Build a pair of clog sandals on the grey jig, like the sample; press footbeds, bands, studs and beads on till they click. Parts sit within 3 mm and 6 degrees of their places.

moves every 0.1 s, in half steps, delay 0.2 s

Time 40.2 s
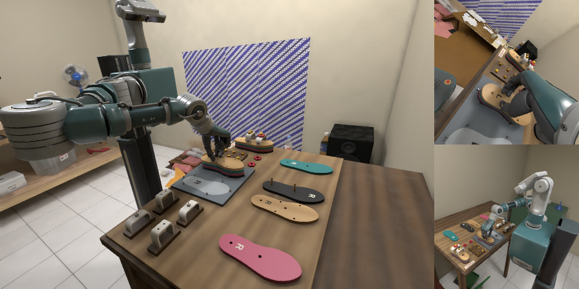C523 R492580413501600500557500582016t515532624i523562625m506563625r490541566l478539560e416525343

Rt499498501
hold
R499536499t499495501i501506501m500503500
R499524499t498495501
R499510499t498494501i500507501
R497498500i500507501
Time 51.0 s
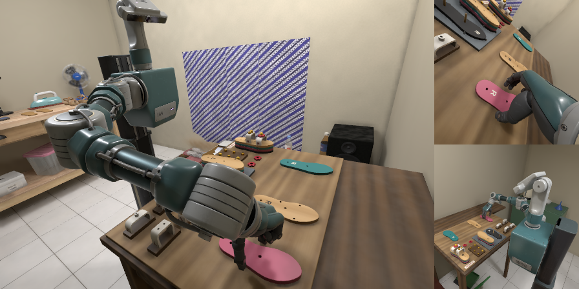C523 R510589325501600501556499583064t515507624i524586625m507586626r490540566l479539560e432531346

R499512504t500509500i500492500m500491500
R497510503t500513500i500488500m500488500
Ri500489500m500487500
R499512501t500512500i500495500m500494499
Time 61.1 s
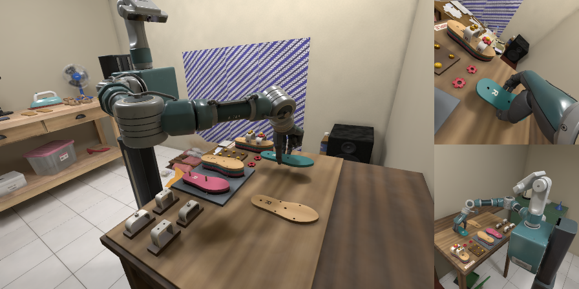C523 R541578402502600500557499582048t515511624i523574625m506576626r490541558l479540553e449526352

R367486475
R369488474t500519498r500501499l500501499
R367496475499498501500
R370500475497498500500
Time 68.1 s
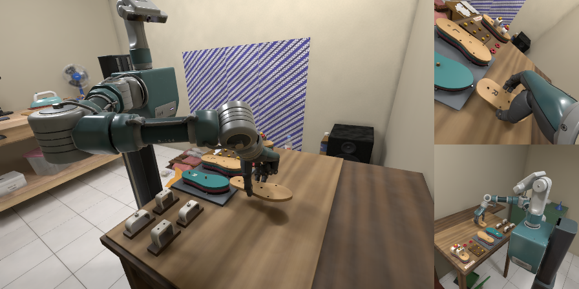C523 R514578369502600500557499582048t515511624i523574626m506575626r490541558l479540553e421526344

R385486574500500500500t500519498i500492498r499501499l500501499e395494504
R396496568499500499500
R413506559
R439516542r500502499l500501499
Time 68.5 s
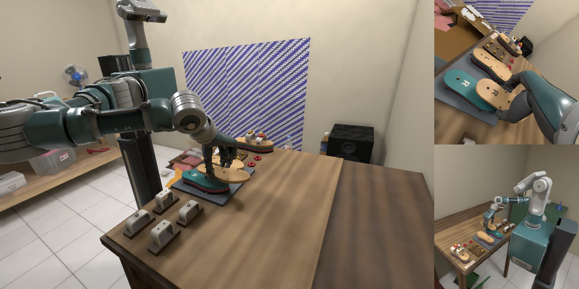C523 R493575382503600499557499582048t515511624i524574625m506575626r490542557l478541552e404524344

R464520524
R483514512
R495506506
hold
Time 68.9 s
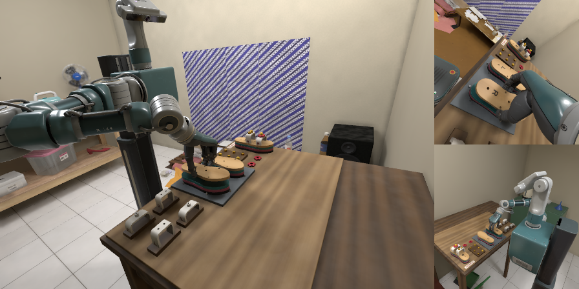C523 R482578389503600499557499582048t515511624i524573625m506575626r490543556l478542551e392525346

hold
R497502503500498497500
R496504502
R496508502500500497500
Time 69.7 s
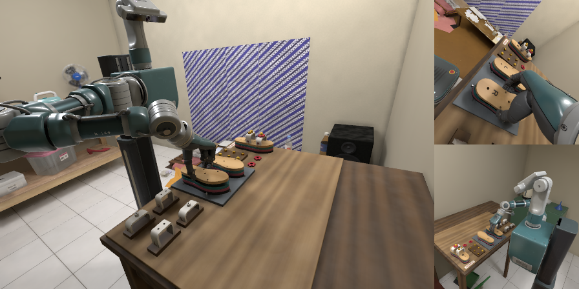C523 R481580390505600499556498583048t515511624i524573625m506575626r490543556l478542551e390525346

hold
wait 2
R500500503t501510500i500496500m500495499
R500502503t501500500i500499500m500499500
Rt500499500i500501500m500501500
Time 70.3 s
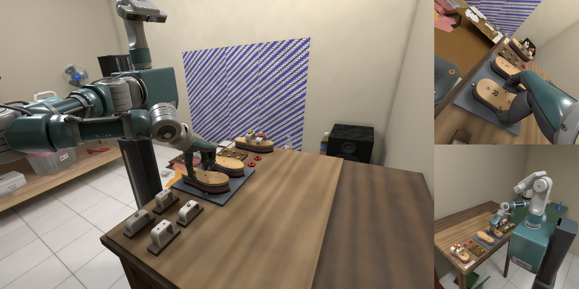C523 R481582390505600499556498583048t514511624i524573625m506575626r490543556l478542551e390526346

R499498501t500499500i500502500m500502500
R499486501t500499500i500503500m500502500
R497474503t501509500i499496500m500496499r500497510l501497509
R495478506t502526497i499488498m499487497r500497508l501497507
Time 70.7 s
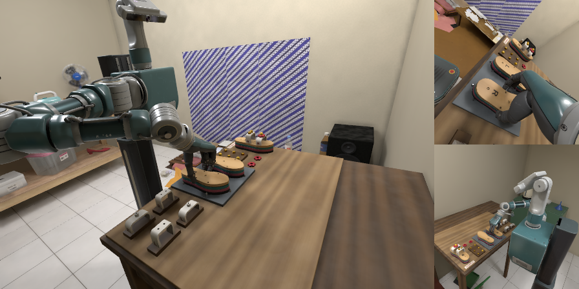C523 R481582390505600499556498583052t514508625i524575625m507576626r490543556l478542551e390526346

R495488506t503539490i498481495m499481493r500499503l501499503
R493494505500500503500t500499500i501500500m500500501r500500503l500500503
R493496505t499490503i501502502m501502503
R492498506500500503500t498491505i501503503m501501504
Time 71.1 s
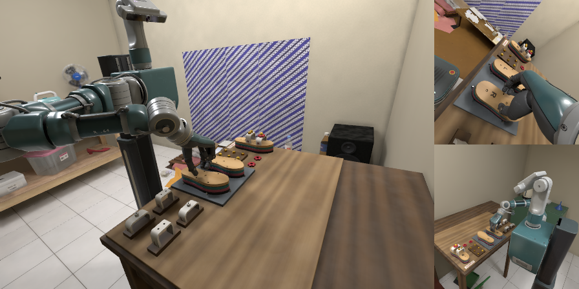C523 R480578390505600499556498583008t517538620i522561622m506562621r490541562l479539557e389525346

R492500506500500503500t499502501
R492500506500500503500t500506500i500496500m500496500
R492500506500500503500t501517496i499492498m499492497r500500499l500500499
R492500506500500503500t500503500i500498500m500499500r500499500l501500500
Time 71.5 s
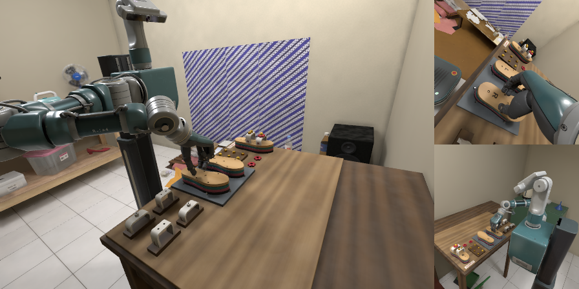C523 R479578391503600499556499583023t515527625i524565626m507565626r490541566l479539560e389525346

R492504506500500503500
R495512506r500500501
R497522503
R499524501
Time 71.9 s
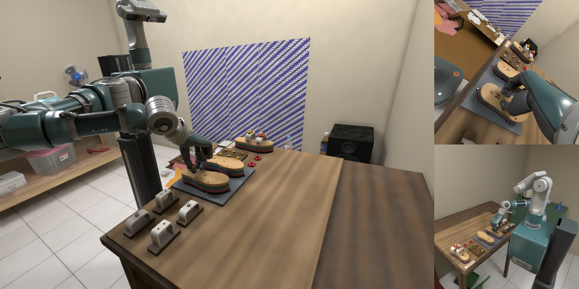C523 R477578391501600500556500583013t515534624i523562625m507561625r490540566l479539560e389525346

R499528501t500499500i500501500
R499532501
R500536500
Ri500502501
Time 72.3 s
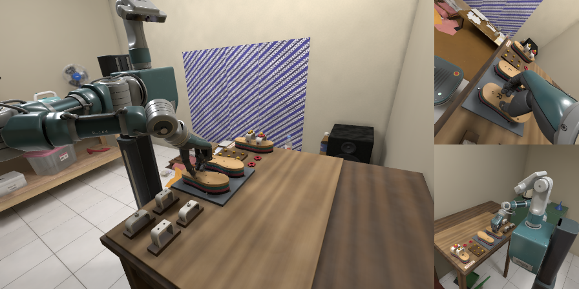C523 R477580392501600500557500582016t515531624i524562625m507562625r490540566l479539560e389525346

R499536499m499502500
hold
Ri501503501
R499534499t501497501i501506501m500503500
R499522499i501507501
R497508500t501496501
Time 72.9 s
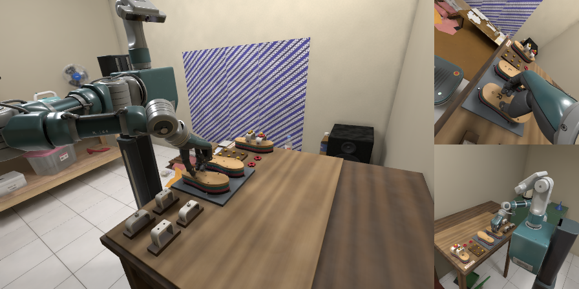C523 R477580392501600499557500582017t515531624i524562625m506563625r490540566l479539560e389526346

R499496501i500507502m501502501
R499486501t500491502i500509502m501504501
R494474497t500487501i500515501m500508500
R484468488t500486500i500512500m500512500
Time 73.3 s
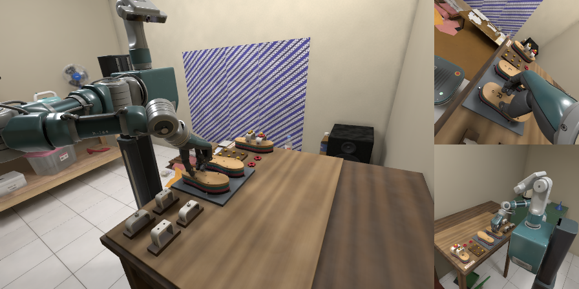C523 R477580391500600500556500583024t516528624i524568626m506566625r490540566l479539560e389526346

R465468465t500485499i500512499m500515500
R445474438500502500500t500485499i500511499m500516500
R427482416
R417490404e412498542
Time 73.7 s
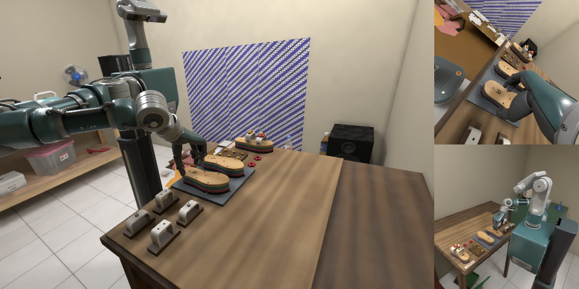C523 R471573384501600500557500582061t515509625i524585626m507584626r490540566l479539560e379524350

R413500400e424504541
R416510403499502501500e438506538
R426518412e453500530
R436524427e468498520
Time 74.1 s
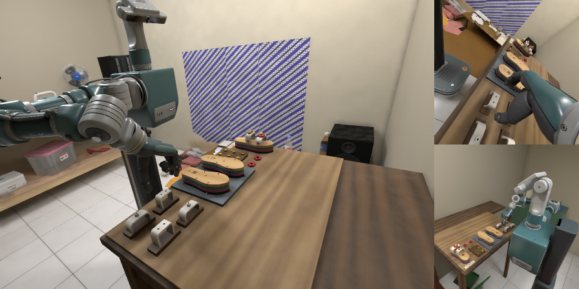C523 R454573363501600500558499582071t515504624i524589625m506590625r490540566l479539560e363524358

R456528451e483500512
R475528471
R491518489
hold
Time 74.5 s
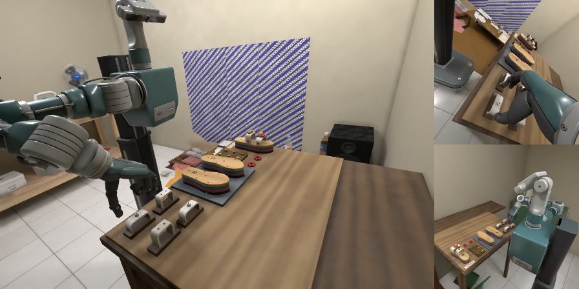C523 R444577352501600500558499582071t515504624i524589625m506590625r490540566l479539560e359524362

hold
hold
R500510500500498500500
R501524499
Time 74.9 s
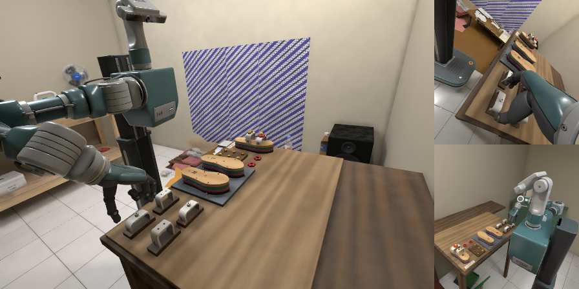C523 R444579351501600500558500582071t515504624i524589625m506590625r490540566l479539560e359524362

R501534499501498501500
R501536501t500504500i500497500m500497500
R500530503t500510500i500491500m500492500
R500520503t500513500i500488500m500488500
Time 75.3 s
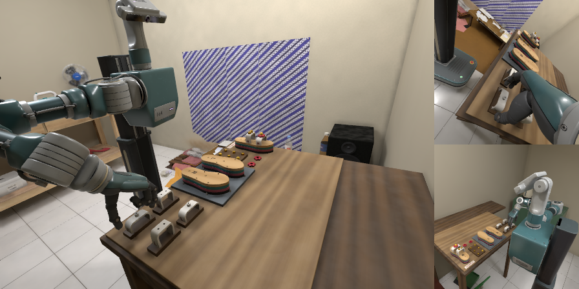C523 R444584350500600500557500582071t515504624i524589625m506589625r490540566l479539560e360524361

Rt500505500i500498500m500498500r500500499l500500499
Rt500508500i499498500m500498499r500500498l500500498
R500502500t500513499i499496500m500496499r500500497l500500497
Ri499495500r500500497
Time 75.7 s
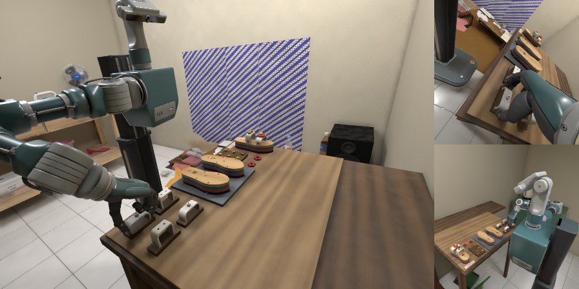C523 R444588351500600500557500582057t515511624i524582625m506583626r490540566l479539559e361524360

Rt501513498i500492499m500493499r500500497l501500497
R500500503t501513499r500500497
R500488503r500500497l501501498
R502470504i499493500r500500497l500500498
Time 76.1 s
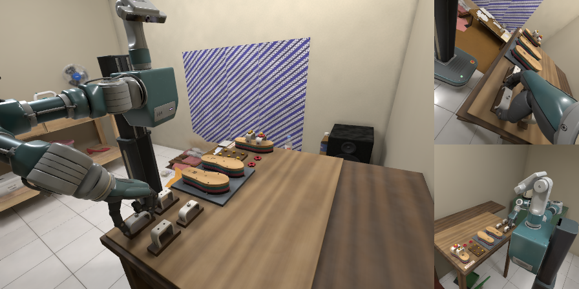C523 R444588350500600500557500582055t515512624i524582625m507583625r490540562l479539556e361524360

R515448511
R531434523r500501497l500500498
R558434543
R584442559
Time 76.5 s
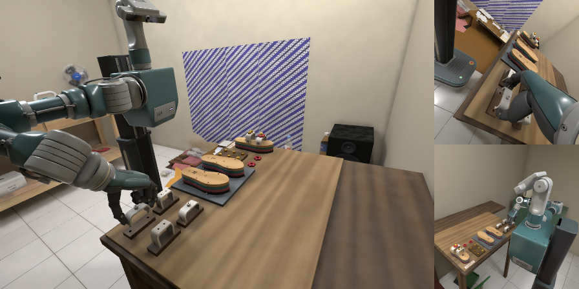C523 R447579352500600500557500582055t515512624i524582625m507582625r490540558l479539553e361524360

R605456572r499501499l500501499
R611472578499500499500
R612488579
R609498579r500502499l500501499e603498462
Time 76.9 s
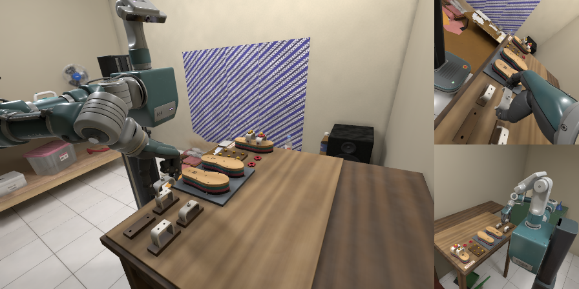C523 R463570364500600500557500582055t515512624i524582625m507582625r490541557l479540552e370524354

R599508570501500499500
R583518561
R555526540
R531526526
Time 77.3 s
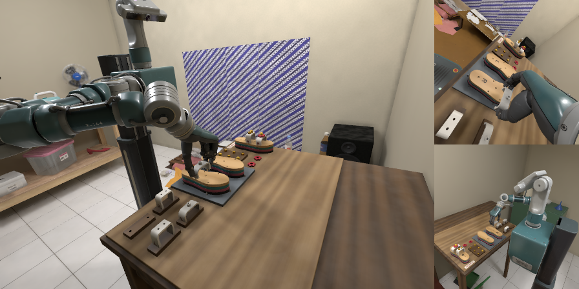C523 R487571380499600500556501583055t515512624i524582625m507582625r490543556l478542551e396524345

R512518511e511496497
hold
hold
hold
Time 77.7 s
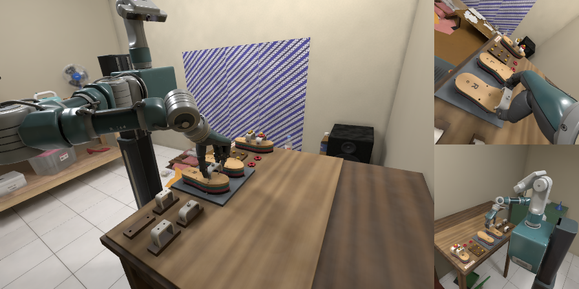C523 R491575383500600500557500582055t515512624i524582625m507582625r490543556l478542551e401525344

R497504506501498501500
R496506507
R497508506501500501500
R497506503
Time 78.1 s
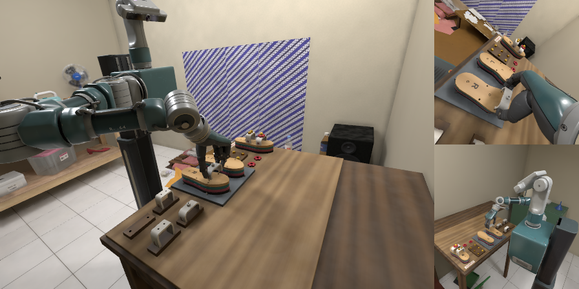C523 R491575383499600501556500583055t515512624i524582625m507582625r490543556l478542551e401525344

R497506503
R499506504
R500508503
R500510503
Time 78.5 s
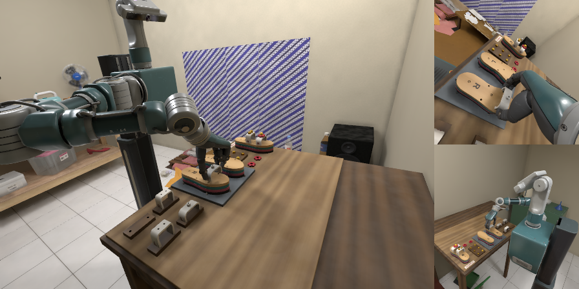C523 R491577383499600501556500583055t515512624i524582625m507582625r490543556l478542551e401525344

R500508503
hold
R500500503
hold
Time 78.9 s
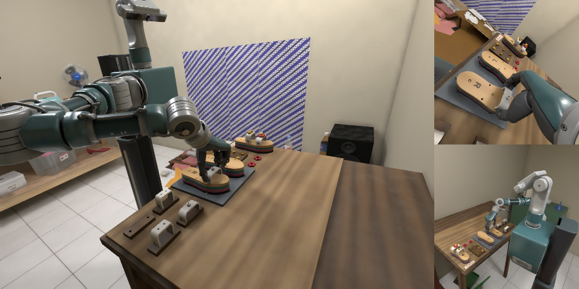C523 R491578383499600501556500583055t516512624i524582626m506582625r490543556l478542551e401525344

Rt500511499i500495500m499496500
R500502503t500504500i500498500m500499500
Rt500499500i500501500m500501500
Rt500499500i500501500
Rt500498500i500502500m500502500
R499490501t500498500i500503500m500503500
R497476503t500495500i500505500m500505500r500499501l500499501
R499466504r500499502
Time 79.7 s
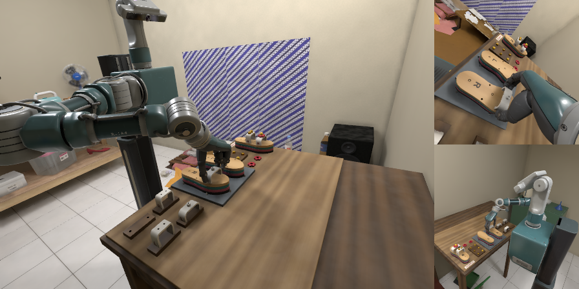C523 R491578383499600501556500583060t516509624i524584626m506584625r490543556l478542551e401525344

R499468504t499504500i500497500m500496500r500497510l501498509
R500478503t499511500i500490500m500489500
R499488501t499512500i500489500m500488500
Rt500511500i500488500m500488500
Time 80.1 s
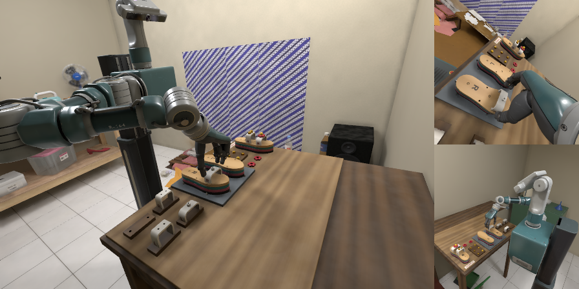C523 R491572383499600501556500583062t515508625i524585626m507585625r490540562l479539556e401524344

R499498501t500510500i500487500m500488500
R499498501499500499500t500510500i500492500m500495500
Rt500505500i500494500m500495500
Rt500504500m500497500
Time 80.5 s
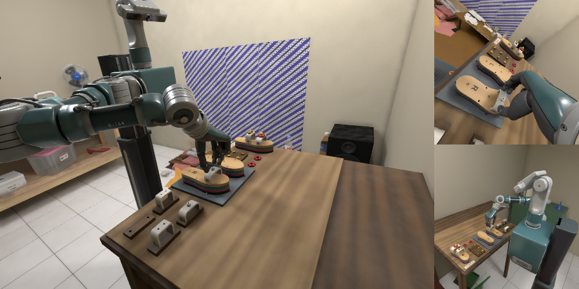C523 R491572383499600501556500583029t515524625i524568626m506568625r490540566l479539560e401524344

R499500501t500504499i500496499m500497499
R499502501499500499500t501516495i499492497m499492497r500501498l500500498
R499504501t500501500i499500500m500499500r500501500l500499500
R499512501i500503501r500500501l500499500
